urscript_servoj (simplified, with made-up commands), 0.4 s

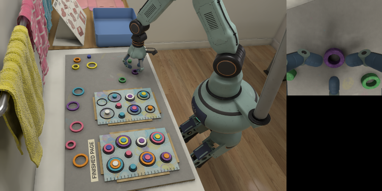R joints 43 22 118 13 33 -92, 289 -288 39, 1 0 -100, 78 63 0, 40, tips 0 -28 132, 24 14 132, -24 14 132. Torso joints 212. Base. Camera 638 716 839, -28 -68 -68, -95 30 9
servoj([0.7422, 0.3815, 2.0663, 0.2290, 0.5692, -1.6110])
rq_move(184)
set_thumb([0.000, -0.028, 0.132])
set_index([0.024, 0.014, 0.132])
set_middle([-0.024, 0.014, 0.132])
set_torso([0.212])
set_base([0.000, 0.000, 0.0000])

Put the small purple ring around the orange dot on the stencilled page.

servoj([0.7403, 0.3883, 2.0685, 0.2289, 0.5570, -1.6095])
rq_move(183)
